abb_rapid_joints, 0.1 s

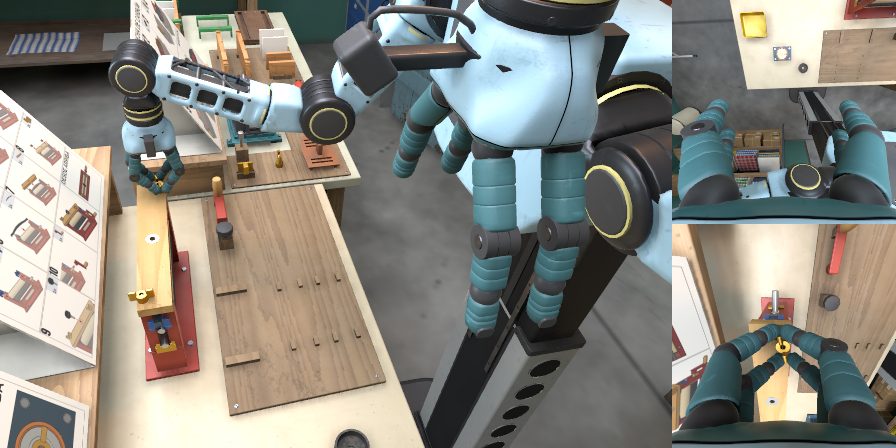R joints 30 4 4 79 1 -109 170, 528 -287 1017, 0 0 -100, -100 -9 0, 0, tips 19 -11 130, 19 3 129, -19 10 131, -19 -6 130. L joints 169 72 -120 124 -44 116 -34, 272 281 1418, 0 0 -100, 0 -100 0, 112, tips 19 66 131, 19 -66 131, -19 -66 131, -19 66 131. Torso joints 899. Base. Camera 418 487 1636, -21 -69 -69, -97 22 7
T_ROB_R: MoveAbsJ [29.7,4.1,4.4,79.4,1.3,-109.2,169.6], vmax, fine, tool0;
T_ROB_R: g_MoveTo 0.0;
T_ROB_R: Set_thumb [19.0,-11.5,130.4];
T_ROB_R: Set_index [18.6,3.1,129.4];
T_ROB_R: Set_middle [-18.6,10.5,130.6];
T_ROB_R: Set_ring [-18.6,-5.8,130.2];
T_ROB_L: MoveAbsJ [169.0,72.5,-119.5,123.8,-44.2,115.7,-33.8], vmax, fine, tool0;
T_ROB_L: g_MoveTo 111.7;
T_ROB_L: Set_thumb [18.6,66.1,131.0];
T_ROB_L: Set_index [18.6,-66.1,131.0];
T_ROB_L: Set_middle [-18.6,-66.1,131.0];
T_ROB_L: Set_ring [-18.6,66.1,131.0];
Set_torso [899.4];
Set_base [0.0,0.0,0.0];

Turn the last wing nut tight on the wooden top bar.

T_ROB_R: MoveAbsJ [29.8,3.3,5.1,79.5,0.1,-109.3,165.5], vmax, fine, tool0;
T_ROB_R: Set_thumb [19.1,-13.4,129.8];
T_ROB_R: Set_index [18.6,5.1,129.4];
T_ROB_R: Set_middle [-18.6,13.0,130.6];
T_ROB_R: Set_ring [-18.6,-7.8,130.2];
T_ROB_L: MoveAbsJ [169.0,72.5,-119.5,123.9,-44.2,115.7,-33.8], vmax, fine, tool0;
Set_base [0.0,0.1,0.0];
